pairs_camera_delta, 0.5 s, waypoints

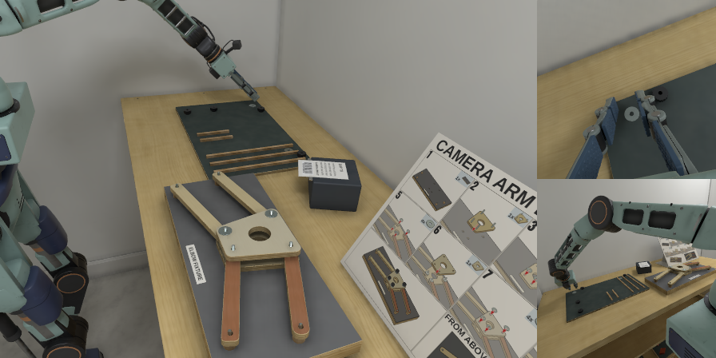R -58 -305 1385, 64 55 54, 23 53 -82, 31. Base. Camera 541, 5 -84 -53

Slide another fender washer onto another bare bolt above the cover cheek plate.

position x=-3 y=+22 z=+12 rotation rx=+0.1 ry=+0.0 rz=+0.0 | base forward=+0 left=+0 turn_left=+0.0
